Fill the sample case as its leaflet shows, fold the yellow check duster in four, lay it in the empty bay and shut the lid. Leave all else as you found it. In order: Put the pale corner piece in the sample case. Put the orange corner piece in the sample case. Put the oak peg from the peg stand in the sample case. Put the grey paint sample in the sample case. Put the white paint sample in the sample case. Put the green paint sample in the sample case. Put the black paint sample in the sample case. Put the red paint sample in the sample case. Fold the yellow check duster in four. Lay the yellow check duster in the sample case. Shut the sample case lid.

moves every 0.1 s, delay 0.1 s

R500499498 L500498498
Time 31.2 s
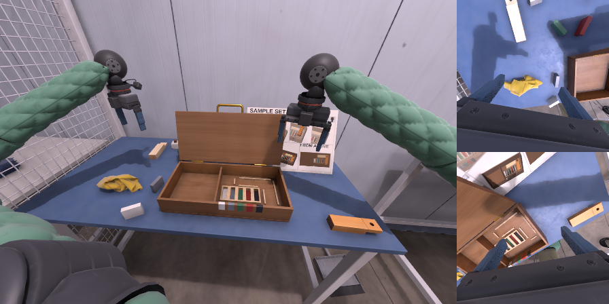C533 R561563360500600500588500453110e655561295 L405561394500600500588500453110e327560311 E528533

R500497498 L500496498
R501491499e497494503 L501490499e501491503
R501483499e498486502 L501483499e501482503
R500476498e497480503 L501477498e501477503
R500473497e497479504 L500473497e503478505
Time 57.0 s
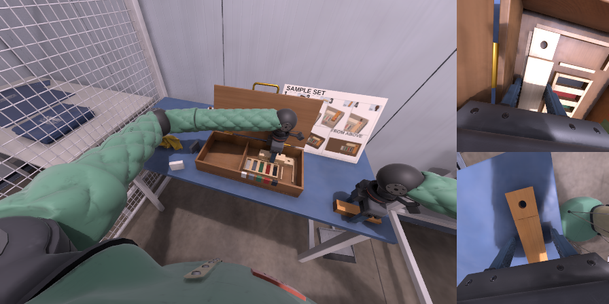C548 R616641305500600500464500407069e696557212 L554639369500600500469500405052e428590373 E512548

R499498499500500500460 L499498498
R499498499500500500460
hold
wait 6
R499497499 L499498499
R499492499 L499492499
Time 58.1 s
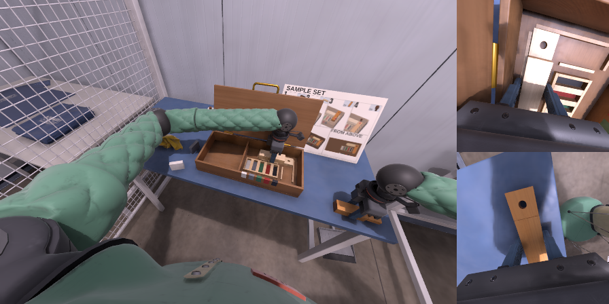C548 R616642305499600500464499407039e696557212 L554639369500600500469500405047e428590373 E512548

R499485499 L499485499
R499475499 L499475499
R499468500 L498468499
R498464500500499499500 L494466500
R496464501500498499500 L486470502
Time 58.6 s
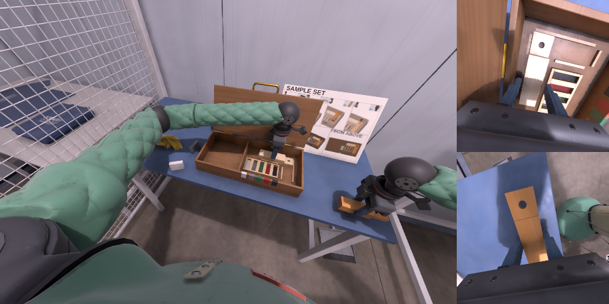C548 R616632305499600500464500407039e696555210 L554629369500600500469500405047e429586374 E512548

R492466505500494500500 L472481505
R487468510500489500500 L458490507500500500503
R479476516500482500500 L449497509
R473484521500476500500 L446499509e451495490
R471492524500473500500e498512553 L446500509
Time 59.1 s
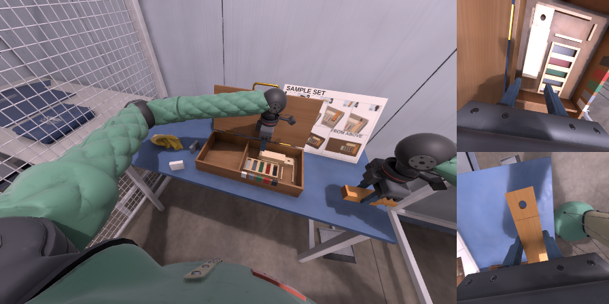C548 R611616310500600500481500402039e696555217 L538621372500600501469501405048e412581373 E512548

R470497524500472500500e497513553 L446498509
R469498524500472500500e493516555 L445498509
R470499524500473500500e491516553 L446498508
R469499524501472500500e489514552 L445499509
R469498524501472500500e487512551 L446499510
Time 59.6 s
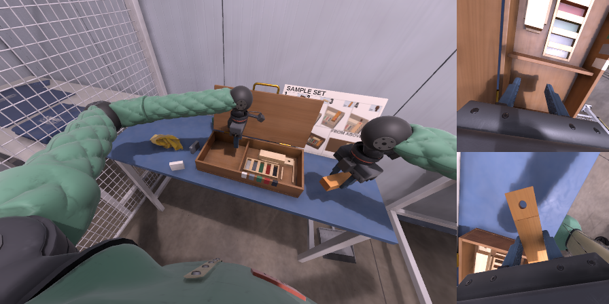C548 R596615323500600500532500405039e694562244 L509621377500600500469500405050e384578363 E512548

R469498525500472500500e485510552 L447498513
R470499525500472500500 L448499517
R470498525501472500500 L450499522
R470499523501473500500 L453498525
R471505522500474500500 L456498530
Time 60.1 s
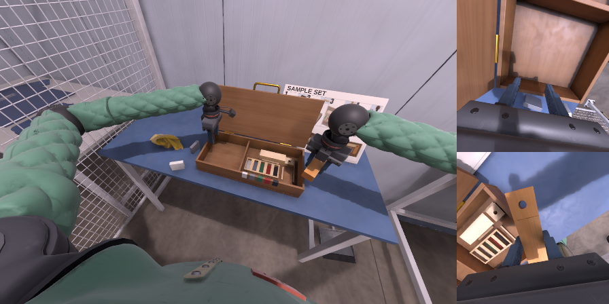C548 R580614336500600500575500434039e687567269 L482621385500600500469500405050e361574350 E512548

R474511520500476500500 L461499535
R481520515500482500500 L471499542
R488526510501488500500e489513517 L480498548e508496506
R495524504501494500500e494510508 L493498551e518498515
R498517501 L503498552e528501523
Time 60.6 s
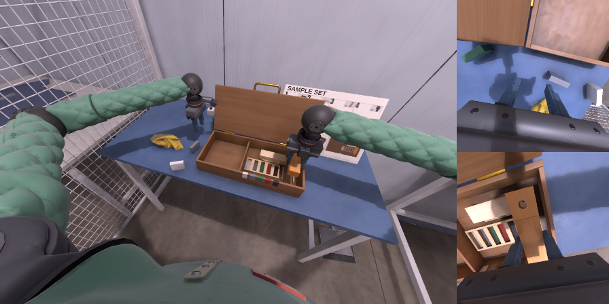C548 R569623346500600500594500467039e679573285 L464621406500600500469500405050e354571344 E512548

R500512499500499500500 L509498552e533502526
R500508499 L511498552
R500506499 L511498553
R500505499 L511497554
R500503499 L511497553
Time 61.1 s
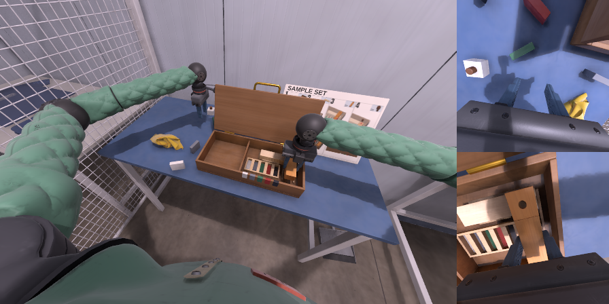C548 R568630346500600500595500470039e678576285 L466621435500600499469499405050e368571355 E512548

R500502499 L511498552e546499526
R500501498 L511498550e547496525
R500501498 L510498547
R500501499 L509504537
R500500499 L506510525
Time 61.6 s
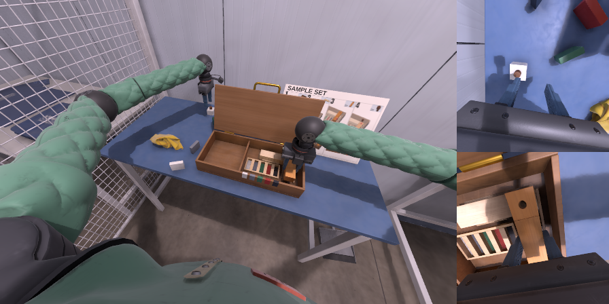C548 R568632346500600500595500469039e678577285 L471621463500600499469499405050e388569366 E512548

L504511513
R499499498 L502508504
R499499499 L501504500
L500501499
R500499499
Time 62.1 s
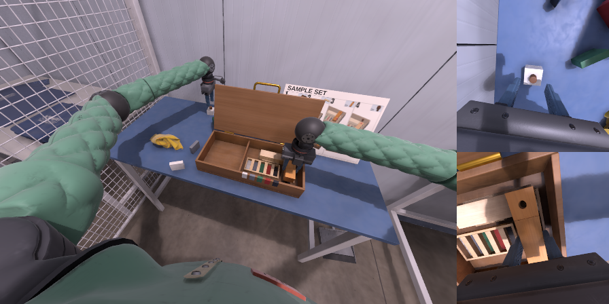C548 R568633346500600500595500469039e677577284 L472626470500600500469500405050e395571368 E512548

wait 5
L500498498
R500499499
hold
hold
R500498499
hold
R502499498
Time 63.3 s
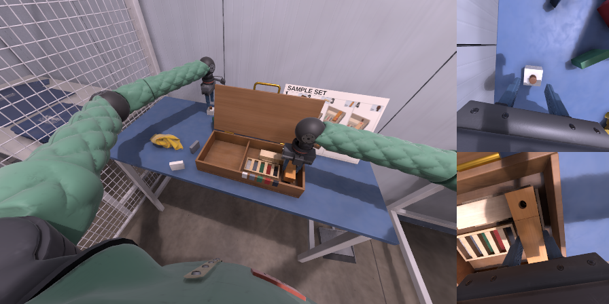C548 R568633346500600500595500469039e678577284 L472626470500600500469500405050e395571368 E512548

R503501498
R503503498
R501504499500501500500
R500504499 L500499499
R499503499
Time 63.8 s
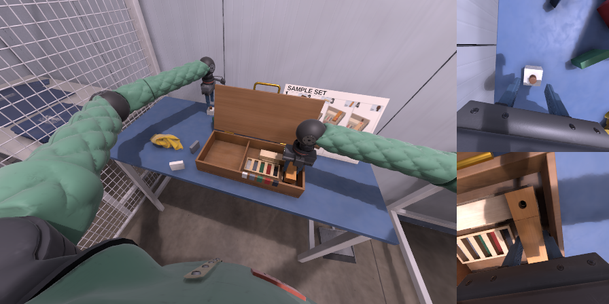C548 R569635346500600500595500469039e678578283 L472626470500600500469500405050e395571368 E512548

R499503500
R499502501
R499501501
R499501500
R499502499
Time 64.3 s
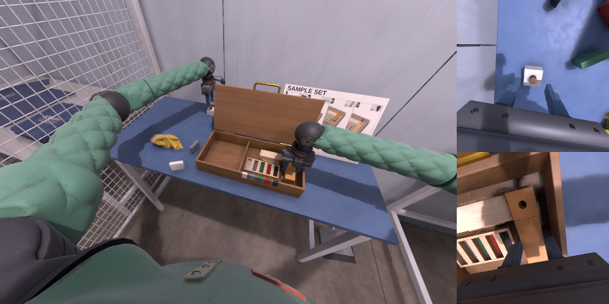C548 R569637346500600500595500469039e678579283 L472626470500600500469500405050e395571368 E512548

R499503499
R500504499
R500503499
R500501499
R500498499
hold
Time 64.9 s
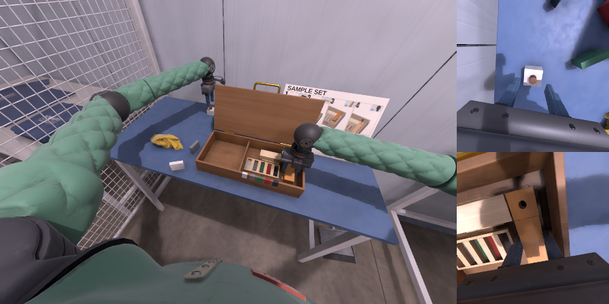C548 R569638346500600500595500469039e678580283 L472626470500600500469500405050e395571368 E512548

hold
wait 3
L499503498
L499508498
L499514498
L499517499
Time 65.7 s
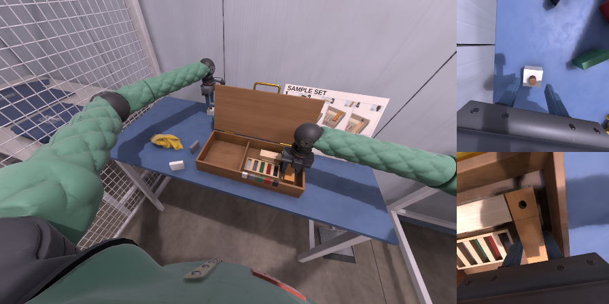C548 R569638346500600500595500469039e678580283 L472628470500600500469500405050e395572368 E512548

L499515499
R500499499500500500515 L500509499500500500460
R500499499500500500508 L500503499500500500460
L500499499500500500460
L499498499
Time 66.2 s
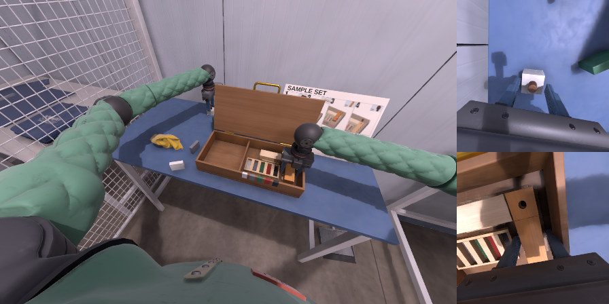C548 R569638346500600500595500469054e678580283 L472635470500600500469500405050e395575368 E512548

hold
L500498498500500500460
L500498498500500500475
hold
hold
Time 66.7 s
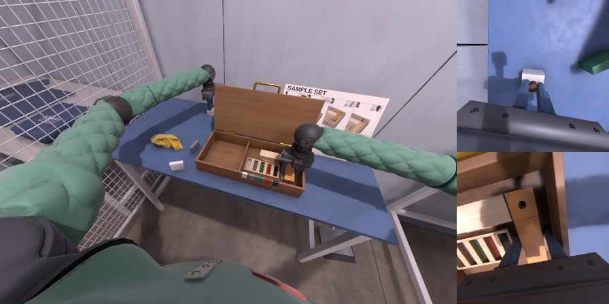C548 R569638346500600500595500469047e678580283 L472635470500600500469500405016e395575368 E512548

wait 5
R499498499
R499493499 L500492499
R499486499 L500485499
R500477499 L499478499
R500470499 L499473499
R502467498500502500500 L500467499e508486505
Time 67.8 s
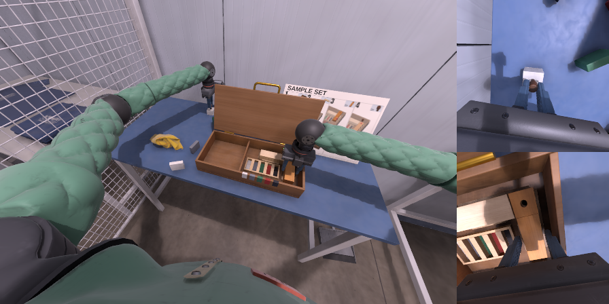C548 R569633346500600500595500469047e678578283 L472630469500600500469500405016e395573368 E512548

R505468498500505500500 L500465497
R512474497500511500500 L498466491500498500500
R518482495500518500493 L495470483500496500500
R524486493500523500500e512490480 L490481470500494500500
R527487492500525500500 L486491457500491500500
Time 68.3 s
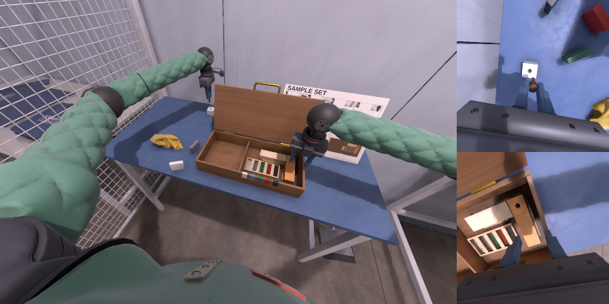C548 R574619345500600500589500454046e681572280 L471614466500600500472500404016e390566367 E512548

R528487492500527500500 L484497450500489500500e466506482
R528488492500527500500 L483499449499488499500e467505481
R528488493500527500500 L484500449499488499500e468504480
R529488493500528500500 L483500447499488500500
R529488493500528499500 L484500447499489500500
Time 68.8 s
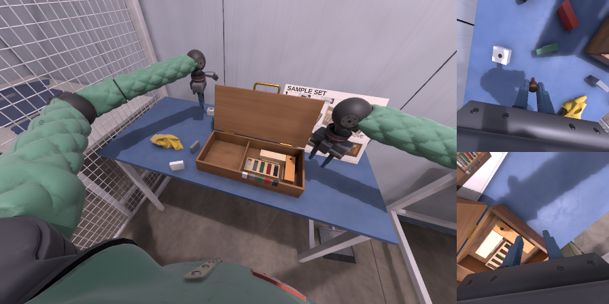C548 R589613342499600500556501417040e689566265 L463612442500600501491501400016e369567356 E512548

R529488493499527499500 L484499448499489500500
R528487493500527500500 L485500447499488500500
R527488493500525500500 L488500450499488500500
R517492495500516500500 L493499468499492500500
L497500488
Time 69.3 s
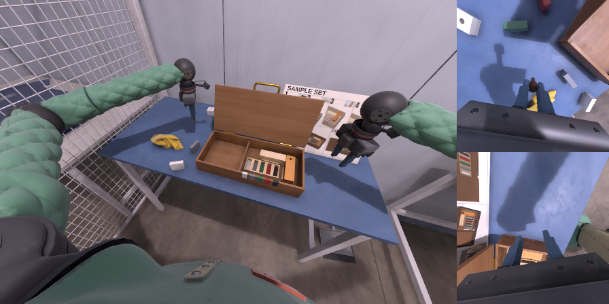C548 R604607339500600500509500400040e694562250 L456612414499600501513501401016e352568343 E512548

hold
R499500500
hold
hold
R499497497
